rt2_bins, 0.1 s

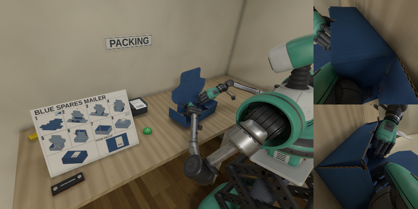R 544 -118 848, 58 19 -79, -15 98 12, 63, tips 15 7 125, 20 86 125, 4 85 125, -12 79 122, -28 81 109. L 540 82 831, 78 9 -61, -10 100 1, 0, tips 15 -41 124, 18 -54 126, 4 -53 125, -12 -52 121, -28 -51 110. Base. Camera -74 791 1456, 67 -52 -52, -60 -80 3

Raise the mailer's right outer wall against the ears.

0 128 128 128 128 127 128 126 128 129 128 128 127 128 128 127 128 128 128 128 128 128 128 128 128 128 128 128 128 254 128 128 128 128 128 128 128 128 128 128 128 128 128 128 128 128 128 128
